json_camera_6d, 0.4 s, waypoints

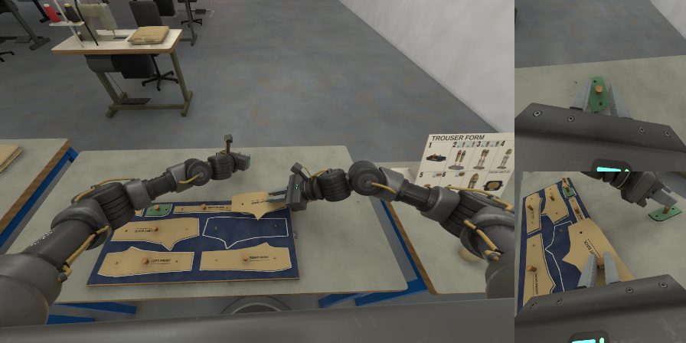R 49 84 666, -79 23 57, 22 -76 61, 15. L -59 -67 832, 30 -25 92, 93 28 -22, 31. Base. Camera 660, 0 -63 -78
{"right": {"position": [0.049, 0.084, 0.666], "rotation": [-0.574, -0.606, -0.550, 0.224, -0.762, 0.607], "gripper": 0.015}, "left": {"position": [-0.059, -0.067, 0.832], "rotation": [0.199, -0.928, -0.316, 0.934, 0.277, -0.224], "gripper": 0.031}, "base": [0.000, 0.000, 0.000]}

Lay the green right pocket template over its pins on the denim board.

{"right": {"position": [-0.018, 0.136, 0.630], "rotation": [-0.552, -0.657, -0.513, 0.330, -0.737, 0.590], "gripper": 0.000}, "left": {"position": [-0.059, -0.067, 0.832], "rotation": [0.200, -0.928, -0.316, 0.934, 0.277, -0.224], "gripper": 0.031}, "base": [0.000, 0.000, 0.000]}
